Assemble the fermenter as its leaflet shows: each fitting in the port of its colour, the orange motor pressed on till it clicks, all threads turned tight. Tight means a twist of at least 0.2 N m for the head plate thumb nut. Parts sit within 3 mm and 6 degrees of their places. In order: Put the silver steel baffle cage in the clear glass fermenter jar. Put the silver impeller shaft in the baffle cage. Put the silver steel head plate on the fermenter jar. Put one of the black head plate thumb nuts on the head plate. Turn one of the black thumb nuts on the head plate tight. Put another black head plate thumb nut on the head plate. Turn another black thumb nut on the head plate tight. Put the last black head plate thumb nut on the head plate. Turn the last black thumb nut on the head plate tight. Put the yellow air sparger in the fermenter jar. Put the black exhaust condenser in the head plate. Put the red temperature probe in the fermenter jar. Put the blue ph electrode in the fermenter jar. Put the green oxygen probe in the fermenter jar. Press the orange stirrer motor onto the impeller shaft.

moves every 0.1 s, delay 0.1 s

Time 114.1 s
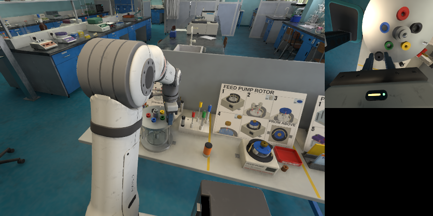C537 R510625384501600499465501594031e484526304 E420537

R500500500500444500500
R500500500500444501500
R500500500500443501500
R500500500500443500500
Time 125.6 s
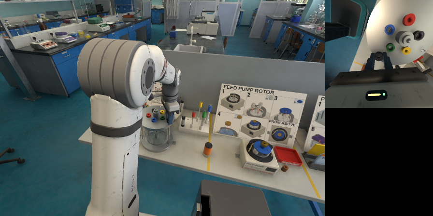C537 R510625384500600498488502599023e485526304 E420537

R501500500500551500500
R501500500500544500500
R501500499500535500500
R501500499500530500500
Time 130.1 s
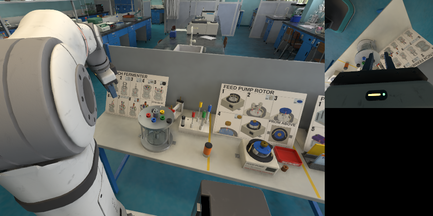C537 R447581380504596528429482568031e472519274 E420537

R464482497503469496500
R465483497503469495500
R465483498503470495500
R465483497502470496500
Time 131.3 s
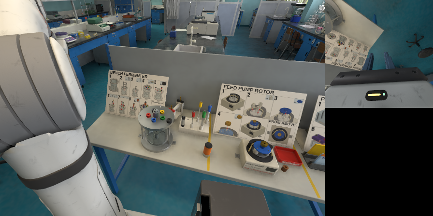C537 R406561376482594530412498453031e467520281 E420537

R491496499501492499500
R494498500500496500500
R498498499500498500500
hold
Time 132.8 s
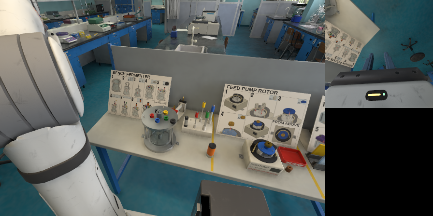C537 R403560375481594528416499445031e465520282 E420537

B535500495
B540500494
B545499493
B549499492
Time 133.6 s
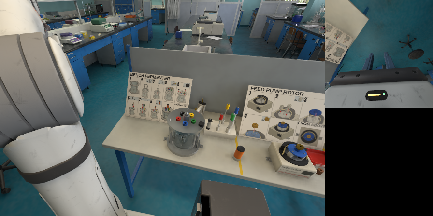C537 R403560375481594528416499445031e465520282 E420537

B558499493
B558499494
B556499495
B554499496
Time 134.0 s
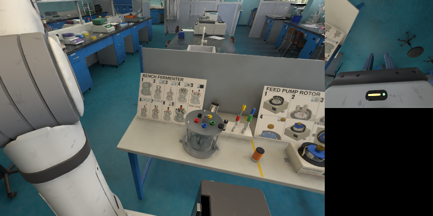C537 R403560375481594528416499445031e466520282 E420537

B552499496
B549499497
B545499498
B541499499
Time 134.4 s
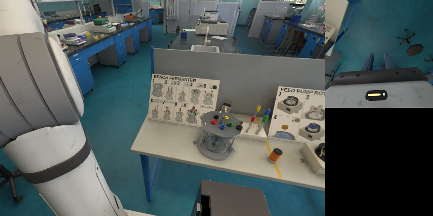C537 R403560375481594528416499445031e466520282 E420537

B536498500
B530498500
B524498502
B518498504
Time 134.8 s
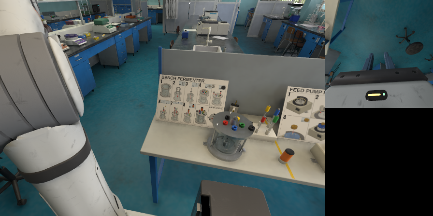C537 R403560375481594528416499446031e466520282 E420537

B512498504
hold
B503498502
B505498498
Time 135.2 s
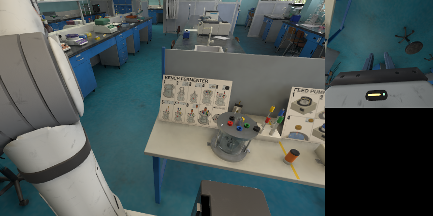C537 R403560375481594528416499446031e465520282 E420537

B508498492
B512498484
B516498476
R500501501 B520497471
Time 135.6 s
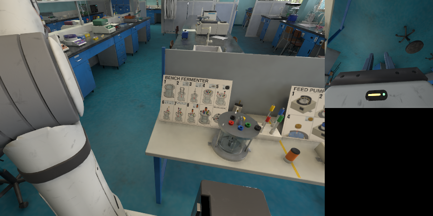C537 R403560375481594528416499445031e465520282 E420537

R500501501 B524497467
B529497464
B532497462
B535497458
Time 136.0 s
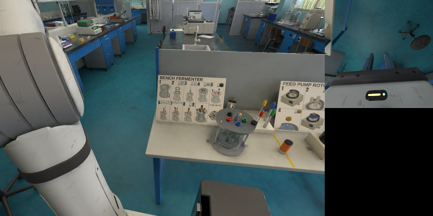C537 R403560376481594528416499445031e466520282 E420537

B538497453
B541496449
B544496445
B547496439
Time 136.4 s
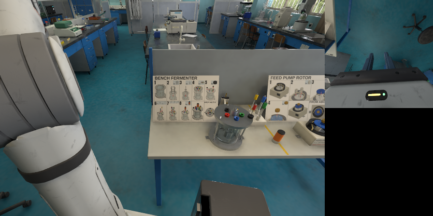C537 R403560376481594528416499445031e465520282 E420537

B550494434
R499501502 B551495430
B552494427
B556491428
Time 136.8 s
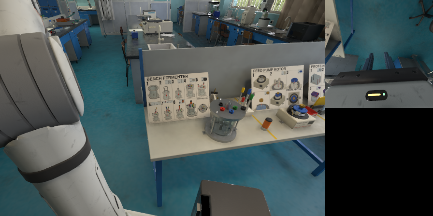C537 R403559376481594529416499445031e465520283 E420537

B557492428
R499501500 B556493425
B559490425
B561489426
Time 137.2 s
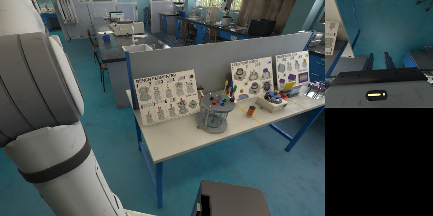C537 R403559376481594529416499445031e465520283 E420537

B560491428
B562489429
B563487430
B561488427
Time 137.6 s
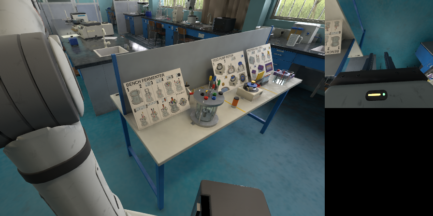C537 R403561376481594528416499445031e466520281 E420537

B561487427
R502498499 B563483433
B561486434
B558487435
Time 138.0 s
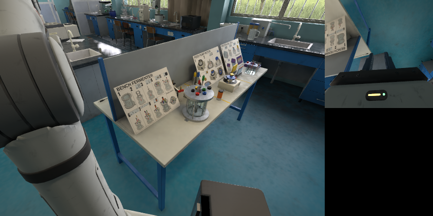C537 R404561376481594528416499446031e466520282 E420537

B557484440
B554483439
B550485439
B549482444
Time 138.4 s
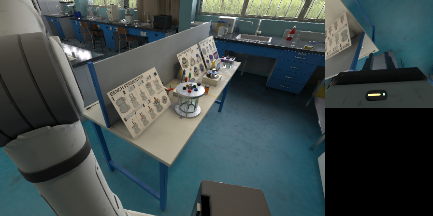C537 R403559376481594529416499446031e465520283 E420537

B547480448
B542482448
B540480452
B538478458
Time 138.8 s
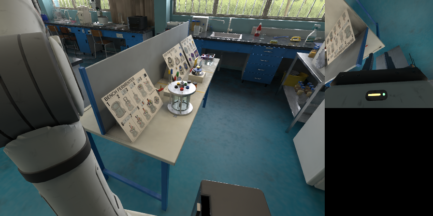C537 R403559376481594529416499445031e465520283 E420537

B533479460
R502498498 B529479465
B525477473
R498501501 B521477477
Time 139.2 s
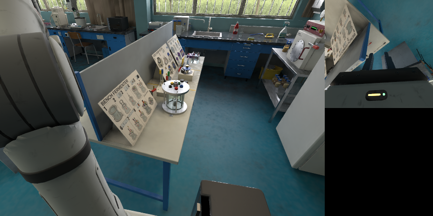C537 R403560376481594528416499445031e466520282 E420537

B517477481
B514476487
B510476494
B506476499
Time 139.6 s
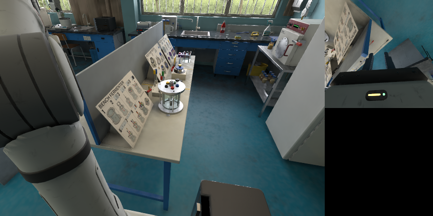C537 R403560376481594528416499445031e466520282 E420537

B502476503
B500476504
B502476504
B507476504
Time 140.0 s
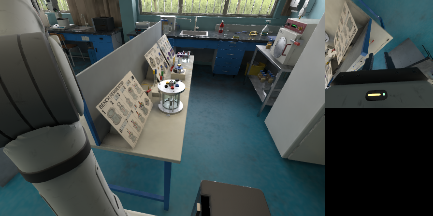C537 R403560376481594528416499445031e465520282 E420537

B512476505
B517476510
B522477513
B527477515
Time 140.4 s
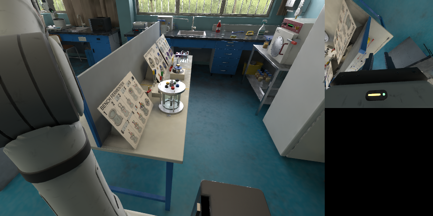C537 R403559376481594528416499445031e465520282 E420537

R498501500 B531478517
B535479518
B539479517
B542480517
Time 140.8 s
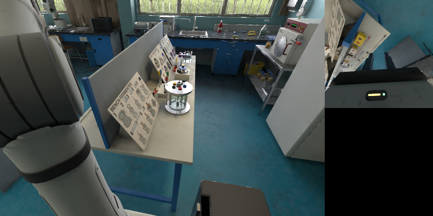C537 R403560376481594528416499445031e465520282 E420537

B545481517
B549481518
B552482518
B554483518
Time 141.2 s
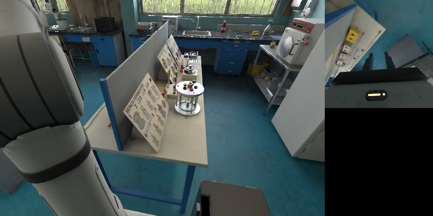C537 R403560376481594528416499445031e465520282 E420537

B556484517
B557484517
B558485517
B560486517
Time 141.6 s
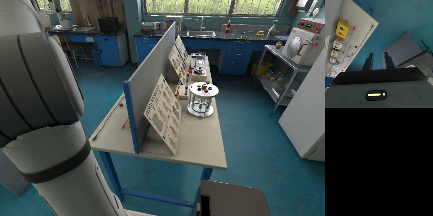C537 R403560376481594528416499445031e465520282 E420537

B560487517
B560487517
B560488517
B559489517
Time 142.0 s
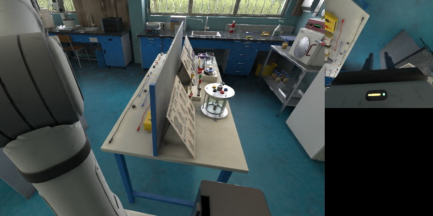C537 R403560376481594528416499445031e465520282 E420537

B557490518
B556490518
B554491518
B552492517
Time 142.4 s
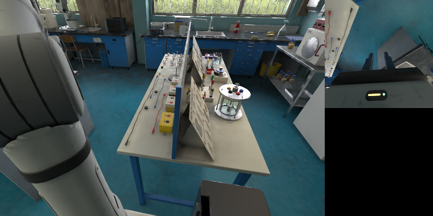C537 R403560376481594528416499445031e465520282 E420537

B549492517
B546493518
B543493518
B540494518
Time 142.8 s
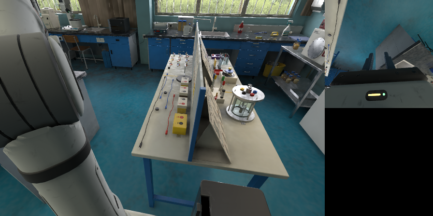C537 R403560376481594528416499445031e465520282 E420537

B536494518
B532495518
B528495518
B523495517
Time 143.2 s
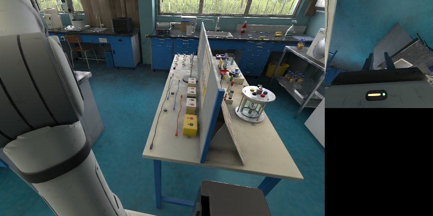C537 R403560376481594528416499445031e465520282 E420537

B518495517
B514496517
B510496517
hold
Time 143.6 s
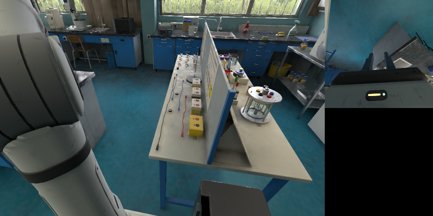C537 R403560376481594528416499445031e466520282 E420537

B502496511
B504497502
B509497495
B513496486
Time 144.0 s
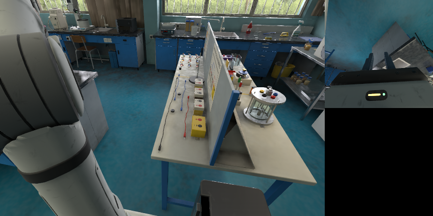C537 R403560376481594528416499445031e465520282 E420537

R500500500 B518496476
R501500500 B522496468
B526496463
B530496459
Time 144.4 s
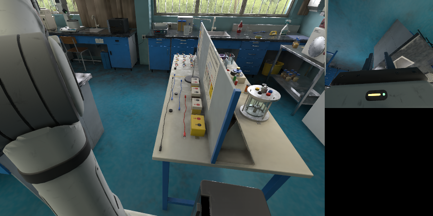C537 R403560376481594528416499445031e465520282 E420537

B534495454
R499501501 B537496450
B541495443
B544495439
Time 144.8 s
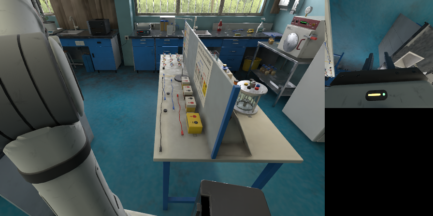C537 R403559376481594529416499445031e465520282 E420537

R499501502 B546495435
B549494429
B553492425
B554493423
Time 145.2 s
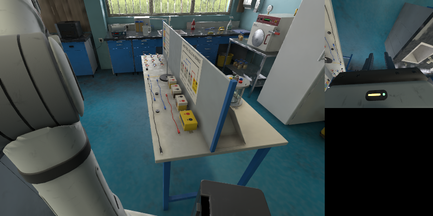C537 R404560376481594528416499445031e466520282 E420537

B555493419
B558490418
B559490419
B558493417
